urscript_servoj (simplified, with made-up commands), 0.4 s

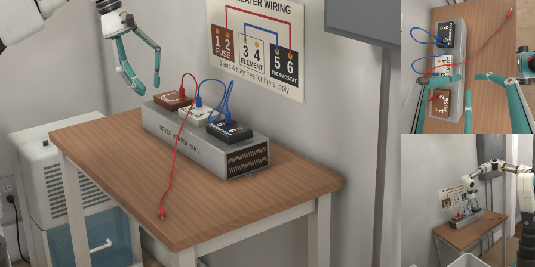R joints 109 0 -111 84 -86 85 114, 505 82 181, 22 -28 -94, -81 49 -33, 36, tips 0 -24 199, 21 12 199, -21 12 199. Torso joints 365. Camera -251 -1286 719, 51 77 -40, 82 -57 -6
servoj([1.8965, -0.0007, -1.9426, 1.4723, -1.4990, 1.4869, 1.9810])
rq_move(203)
set_thumb([0.000, -0.024, 0.199])
set_index([0.021, 0.012, 0.199])
set_middle([-0.021, 0.012, 0.199])
set_torso([0.365])

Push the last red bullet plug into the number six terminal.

servoj([1.8693, 0.1319, -2.0005, 1.6337, -1.4201, 1.5640, 1.7756])
